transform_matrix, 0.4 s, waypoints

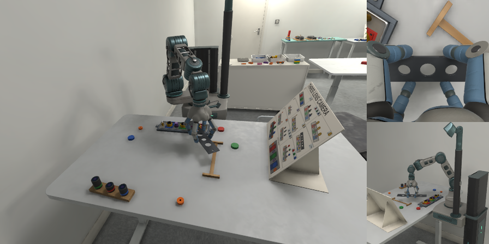R 469 72 71, 1 0 -100, 98 -19 1, 77, tips 0 -48 157, 48 0 157, 0 48 157, -48 0 157. Base. Camera 1165 189 568, -82 -23 -52, -23 97 -7
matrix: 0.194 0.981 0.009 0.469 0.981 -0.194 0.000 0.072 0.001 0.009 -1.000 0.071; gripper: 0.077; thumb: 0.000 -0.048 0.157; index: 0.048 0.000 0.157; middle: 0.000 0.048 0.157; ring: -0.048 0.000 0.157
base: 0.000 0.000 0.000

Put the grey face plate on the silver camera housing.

matrix: -0.333 0.943 -0.001 0.393 0.943 0.333 -0.008 0.005 -0.007 -0.004 -1.000 0.086; gripper: 0.063; thumb: 0.000 -0.042 0.156; index: 0.037 0.000 0.155; middle: 0.000 0.036 0.154; ring: -0.036 0.000 0.155
